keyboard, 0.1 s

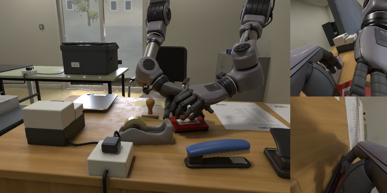R 126 274 638, 11 76 -64, 97 6 23, 68, tips 15 -4 123, 22 42 63, 5 117 124, -20 145 97, -45 123 84. L 122 230 598, -49 86 13, 83 42 38, 63, tips 16 -8 124, 24 -86 126, 5 -86 125, -14 -86 122, -36 -86 109. Camera 283, 0 28 96, 100 0 0

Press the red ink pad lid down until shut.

R> x15 L> f2
